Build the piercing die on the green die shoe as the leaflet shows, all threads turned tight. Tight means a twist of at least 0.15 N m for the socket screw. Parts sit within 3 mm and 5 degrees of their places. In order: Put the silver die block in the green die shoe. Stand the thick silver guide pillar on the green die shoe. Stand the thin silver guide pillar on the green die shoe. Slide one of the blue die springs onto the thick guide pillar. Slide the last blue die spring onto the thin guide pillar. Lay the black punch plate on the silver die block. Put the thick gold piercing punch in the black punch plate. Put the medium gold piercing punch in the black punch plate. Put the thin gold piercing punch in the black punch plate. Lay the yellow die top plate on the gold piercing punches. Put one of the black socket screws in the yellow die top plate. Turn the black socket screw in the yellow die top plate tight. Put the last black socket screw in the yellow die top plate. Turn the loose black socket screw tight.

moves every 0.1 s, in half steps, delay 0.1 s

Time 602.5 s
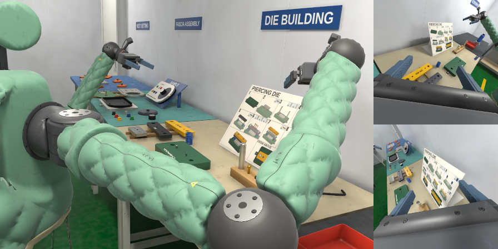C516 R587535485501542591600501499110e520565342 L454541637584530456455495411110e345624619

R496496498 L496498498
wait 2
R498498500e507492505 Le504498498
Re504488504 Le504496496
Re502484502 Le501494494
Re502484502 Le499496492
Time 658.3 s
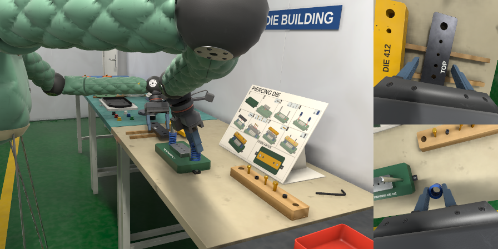C516 R510585486534593516544500410031e507494359 L471611622514592463407500463081e337565648

R496454607502478500500e540476601
R494458603502480500500e536478597
R495466593502482500500e529482594
R495482575500484500500e524492578
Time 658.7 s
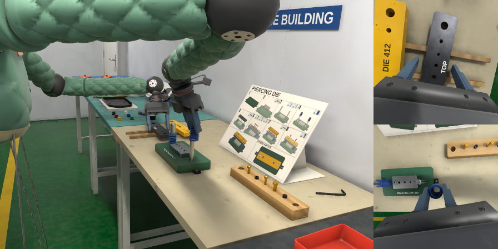C516 R509576512530593521558500419031e517487384 L471612622514592463407500463081e337566648

R497496551500490500500e517502555
R499508526502494500500e509510535
R499510508
hold
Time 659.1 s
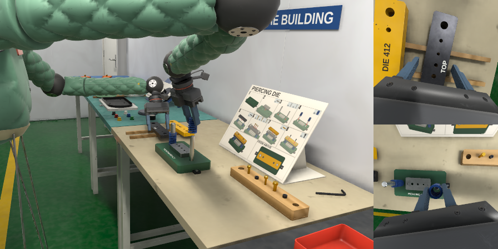C516 R508576522529593524564500423031e519487391 L471613622514592463407500464081e337567648

hold
hold
hold
hold
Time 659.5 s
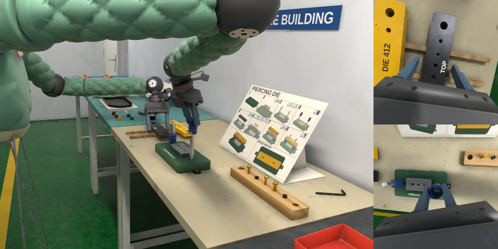C516 R508576522529593524564500423031e519487391 L471612622514592463407500463081e337566648

R500498496
R499498494 L500496496
hold
hold
hold
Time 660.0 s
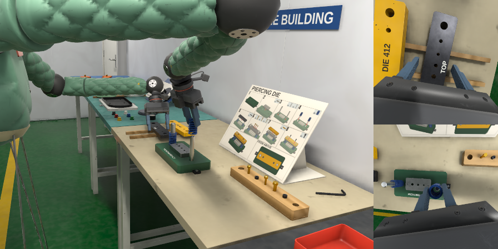C516 R508577522529593524564500423031e519487391 L471612622514592463407500463081e337566648

hold
R500500498
R500504498
R498506498
R498506496
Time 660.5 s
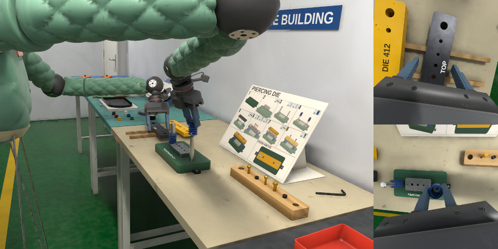C516 R508578522529593524564500423031e519488391 L471612622514592463407500463081e337566648

R498506496
R500506496
R500506498
R500506498
